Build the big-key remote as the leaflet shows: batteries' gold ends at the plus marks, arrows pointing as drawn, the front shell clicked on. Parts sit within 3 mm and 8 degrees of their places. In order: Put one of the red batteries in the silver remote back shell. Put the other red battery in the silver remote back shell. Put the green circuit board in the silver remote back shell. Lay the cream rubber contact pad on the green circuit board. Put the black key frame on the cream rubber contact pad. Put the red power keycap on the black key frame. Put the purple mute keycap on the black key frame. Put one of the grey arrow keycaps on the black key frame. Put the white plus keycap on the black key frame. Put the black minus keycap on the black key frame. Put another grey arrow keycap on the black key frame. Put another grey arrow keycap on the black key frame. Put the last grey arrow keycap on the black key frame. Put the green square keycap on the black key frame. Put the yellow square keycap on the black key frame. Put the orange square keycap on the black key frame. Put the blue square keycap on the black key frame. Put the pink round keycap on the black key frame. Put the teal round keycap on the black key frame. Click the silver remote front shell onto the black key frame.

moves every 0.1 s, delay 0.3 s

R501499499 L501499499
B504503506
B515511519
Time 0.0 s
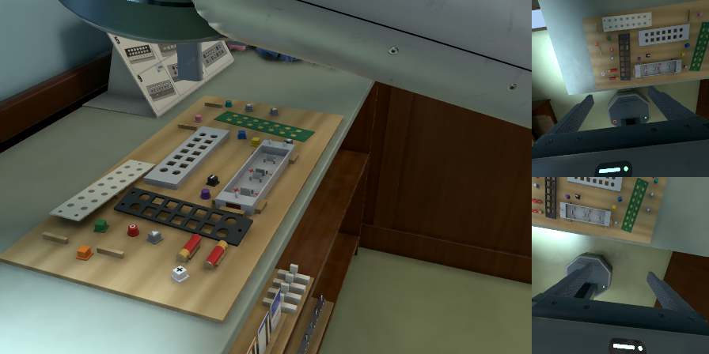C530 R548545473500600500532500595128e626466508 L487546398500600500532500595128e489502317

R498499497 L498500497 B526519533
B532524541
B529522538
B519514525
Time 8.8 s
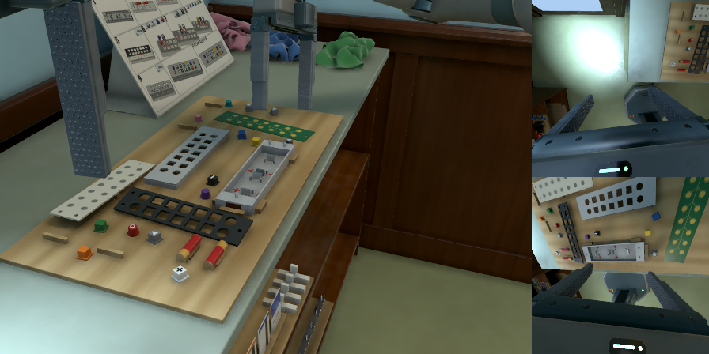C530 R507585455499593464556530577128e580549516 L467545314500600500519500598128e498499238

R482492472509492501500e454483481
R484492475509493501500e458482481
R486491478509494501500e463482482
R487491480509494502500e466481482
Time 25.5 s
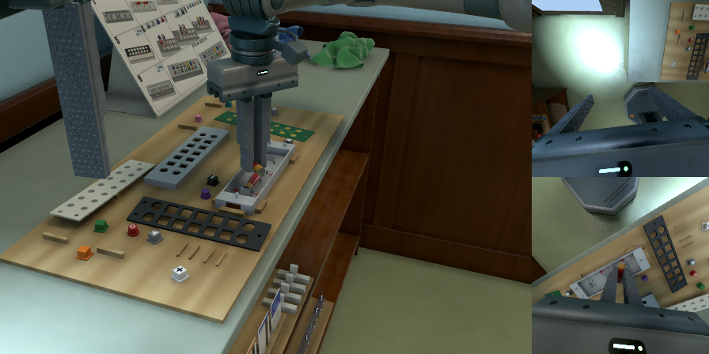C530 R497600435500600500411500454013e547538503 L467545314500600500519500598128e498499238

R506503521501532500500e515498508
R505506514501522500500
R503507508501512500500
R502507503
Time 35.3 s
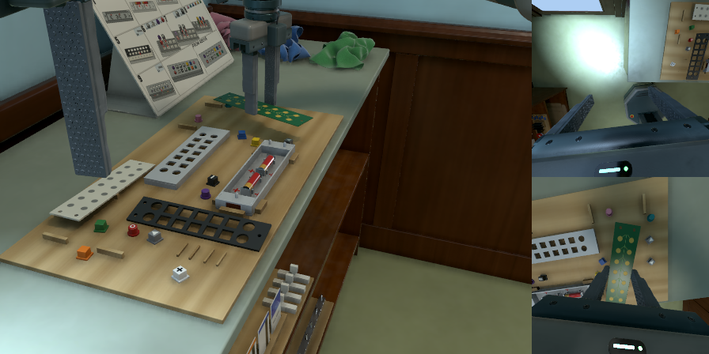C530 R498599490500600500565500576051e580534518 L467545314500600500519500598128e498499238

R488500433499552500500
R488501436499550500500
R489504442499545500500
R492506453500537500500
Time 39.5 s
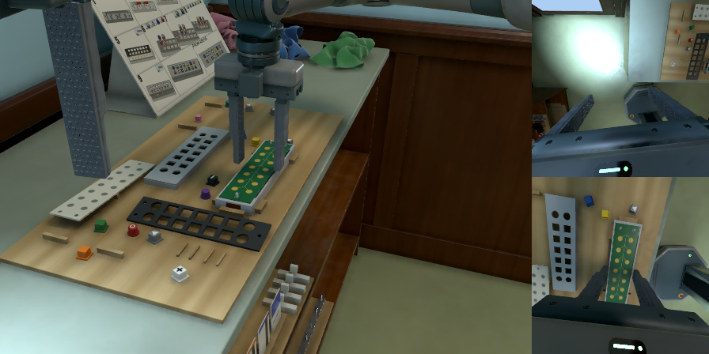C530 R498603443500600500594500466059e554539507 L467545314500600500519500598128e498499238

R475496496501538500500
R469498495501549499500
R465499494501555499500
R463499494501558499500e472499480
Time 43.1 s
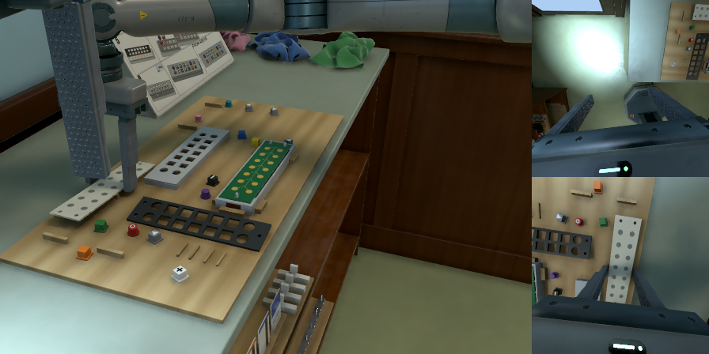C530 R439610434497600493406500534051e518544474 L467545314500600500519500598128e498499238

R501494500500500500493
R501487500500500500504
R501479500
R502474500500499500500
R505475501500494500500
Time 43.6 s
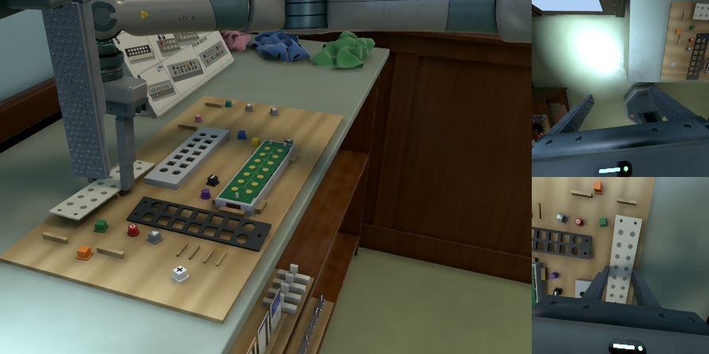C530 R439609434497600493406500534051e519544475 L466545314500600500519500598128e498499238

R509480502500487499500
R516486503500474499500
R523491504501462500500
R529495505501451500500
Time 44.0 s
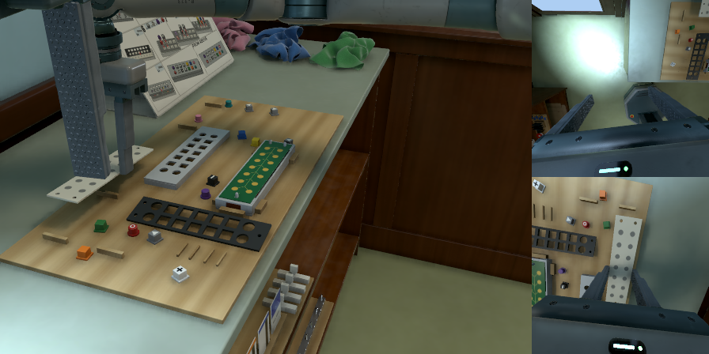C530 R439601434497600493405500531051e518541475 L467545314500600500519500598128e498499238

R533498507501445500500
R534499507501442500500e512496516
R534499507501441500500
R534499507501441500500
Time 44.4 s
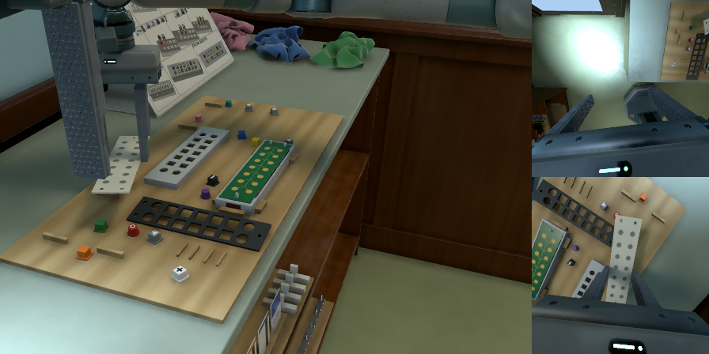C530 R447598436500600493401500486051e521539479 L466545314500600500519500598128e498499238

R534499507501441500500
R533499507501441501500
R532499507500440501500
R533499507500440501500
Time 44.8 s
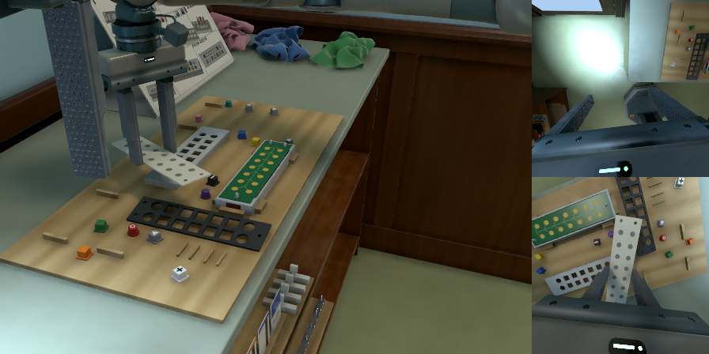C530 R459598438504600497439500421051e528537487 L467545314500600500519500598128e498499238

R533499506500441501500
R533499506500441501500
R533499506499441501500
R532500506499441500500
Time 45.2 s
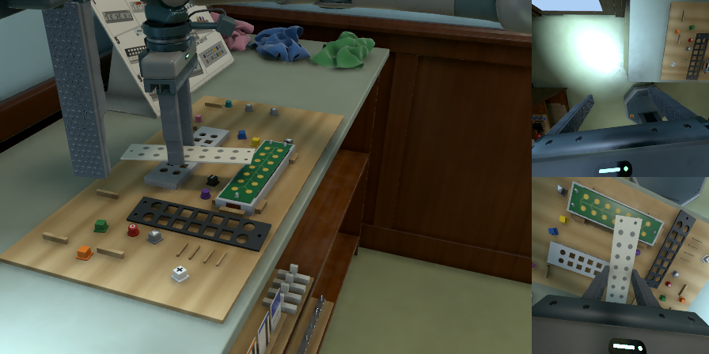C530 R469598440503600500496500400051e533537492 L467545314500600500519500598128e498499238

R532502506499442500500e521497517
R528504505499448500500e519500514
R524505504499456500500e517502512
R518506502499468500500e512504508
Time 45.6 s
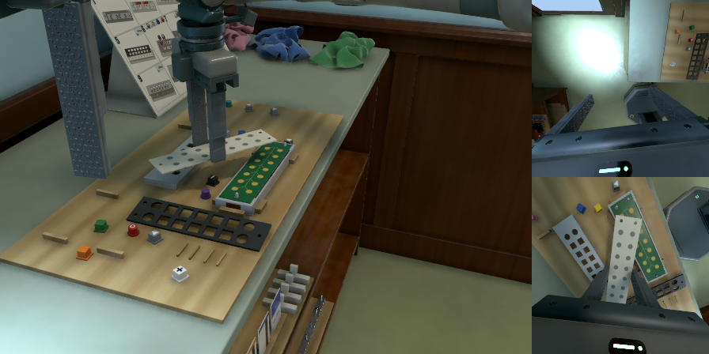C530 R481599443501600501568500426051e542537500 L467545314500600500519500598128e498499238

R513507502499478500500e508504505
R507506501500488500500e503502502
R504505501
hold
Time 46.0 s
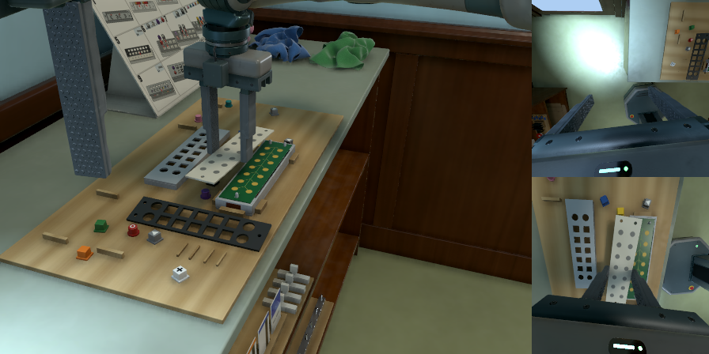C530 R487601444500600500591500459051e547537503 L467545314500600500519500598128e498499238

R501501500
hold
hold
R508499497
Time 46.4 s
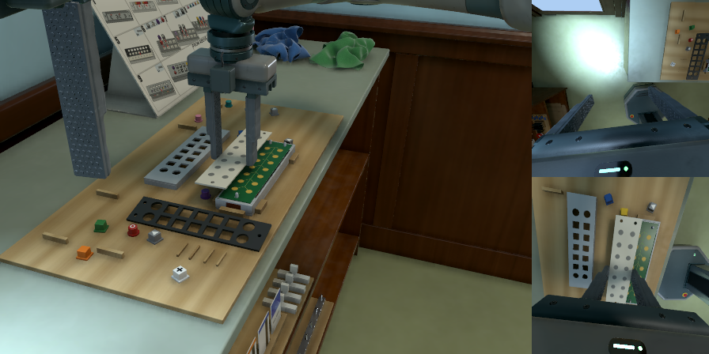C530 R488603444500600500594500466051e548538504 L467545314500600500519500598128e498499238

R516499494
R523499492
R525500491
R521501493
R514501496
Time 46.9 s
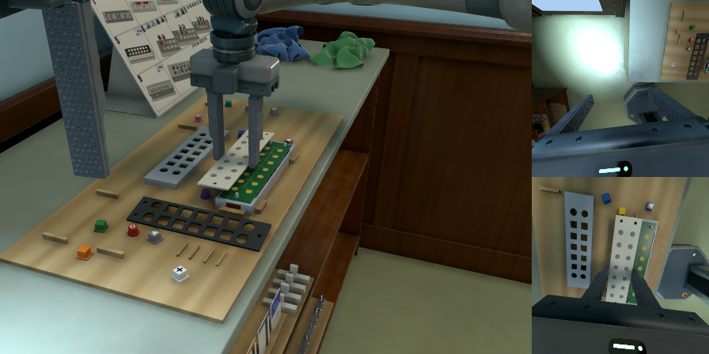C530 R490603443500600500594500466051e549538504 L466545314500600500519500598128e498499238

R508502498
R503502499
R502502499
R501502499
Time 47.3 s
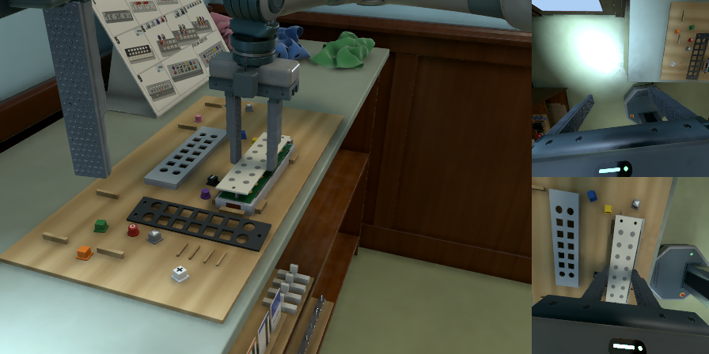C530 R497603441500600501594500466051e551538506 L467545314500600500519500598128e498499238

R501502499
R501503500
R501502500
R501502500
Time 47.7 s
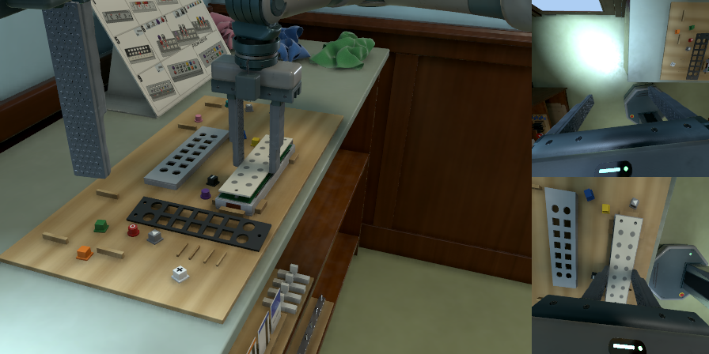C530 R497604441500600500594500466051e551539506 L467545314500600500519500598128e498499238

R501502500
R501503500
hold
hold
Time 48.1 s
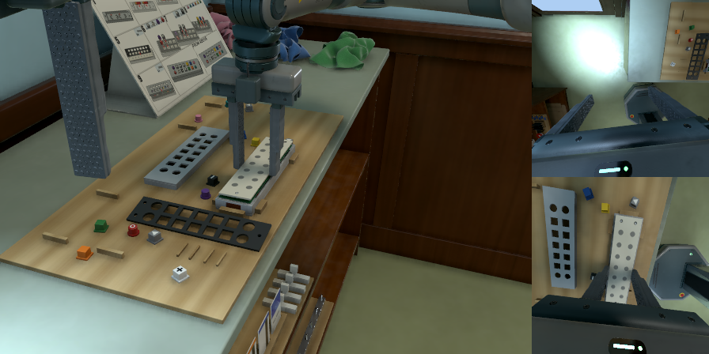C530 R497605441500600500594500466051e551540506 L467545314500600500519500598128e498499238

hold
hold
R500500500500499500515
R500500500500499500508
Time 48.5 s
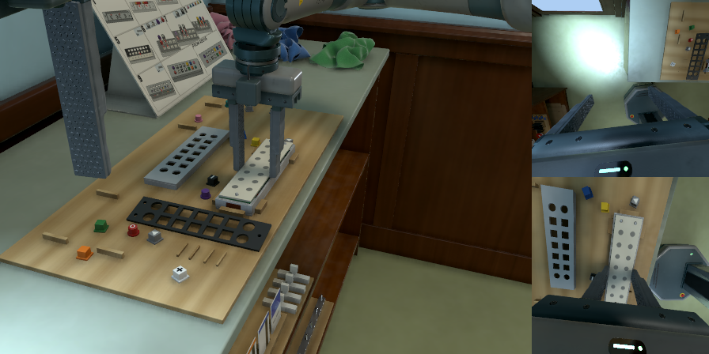C530 R497606441500600500594500466051e551540506 L467545314500600500519500598128e498499238

R501499499
R501494499
R501488499
R501482500
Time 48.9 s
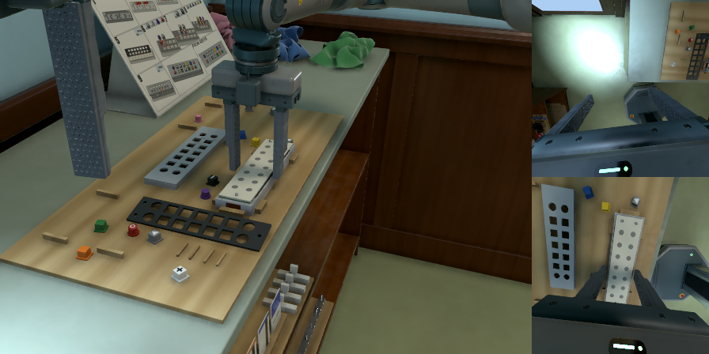C530 R497606441500600500594500466059e551540506 L467545314500600500519500598128e498499238

R500478499
R498481496500495499500
R495486491499488499500
R489492482499476497500
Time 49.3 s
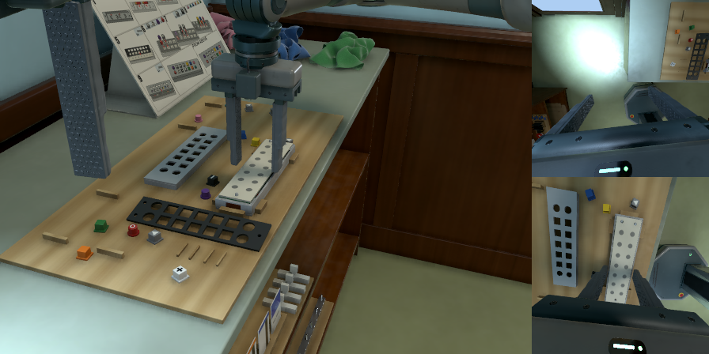C530 R497602440500600500594500467059e551539506 L467545314500600500519500598128e498499238

R484496475500466496500
R479498468500456495500e459497470
R476499465501451494500
R474499463502448494500
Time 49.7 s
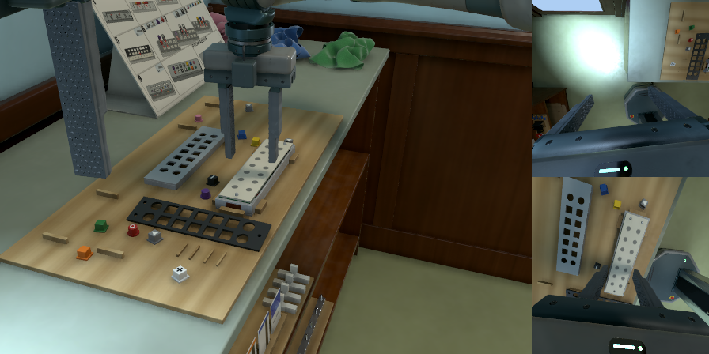C530 R495598437502600500599498483059e548537504 L467545314500600500519500598128e498499238

R474500463503447495500
R474502463503447495500
R474503465504448496500
R476504468504454497500e467493457
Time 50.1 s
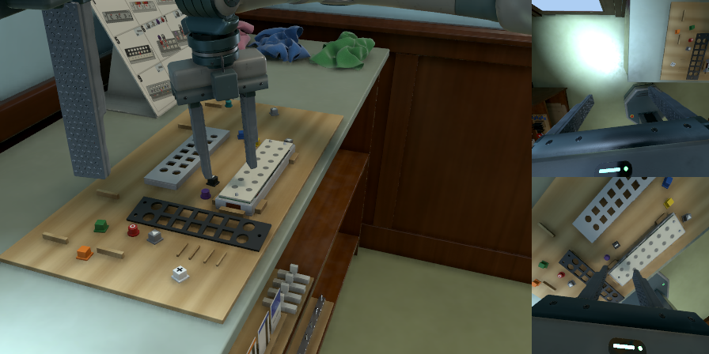C530 R486598425509600504592491539059e533536493 L466545314500600500519500598128e498499238

R480504474504461498500e474484464
R485503481503471499500e482482474
R490503488502480499500
R495502493501489500500
